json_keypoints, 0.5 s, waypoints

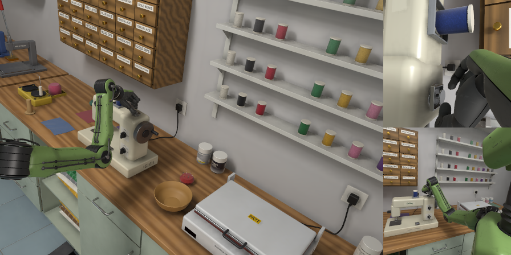R 578 -499 311, -2 -71 -71, 100 -3 0, 15, tips 17 26 106, 17 68 108, 6 44 74, -10 40 66. Camera -728 -587 984, 86 -12 -49, -6 -99 13
{"arm": {"points": [580.5, -413.6, 395.5, 561.0, -498.2, 310.9, 595.8, -499.1, 310.9], "thumb": [17.0, 25.7, 106.3], "index": [17.4, 67.5, 107.9], "middle": [6.2, 43.5, 74.2], "ring": [-10.2, 40.3, 66.4]}}

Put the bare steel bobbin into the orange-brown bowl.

{"arm": {"points": [581.3, -414.4, 391.5, 565.2, -499.0, 306.7, 592.7, -499.8, 306.8], "thumb": [17.0, 30.7, 106.3], "index": [17.4, 62.5, 108.0], "middle": [6.0, 43.6, 74.9], "ring": [-10.2, 40.3, 66.5]}}
